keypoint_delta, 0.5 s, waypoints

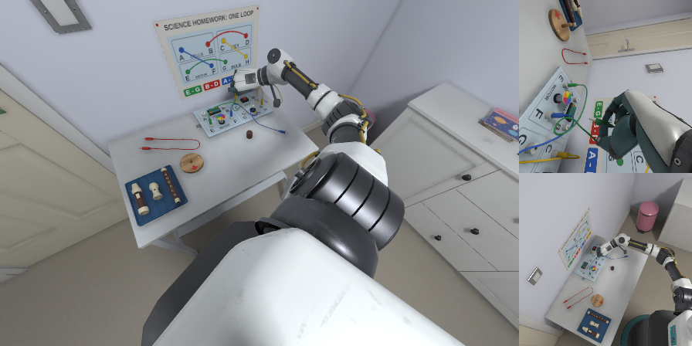R -71 473 674, -46 69 56, -87 -22 -45, 2, tips 18 32 107, 19 53 109, 7 45 62, -10 43 56, -22 42 51. Base. Head -52 57. Camera 639, 6 87 50, 100 -7 0

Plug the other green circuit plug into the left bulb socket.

R519610511514438557521448561t500509494i503486490m500500501r499500500l500500500 B500500500 E501500
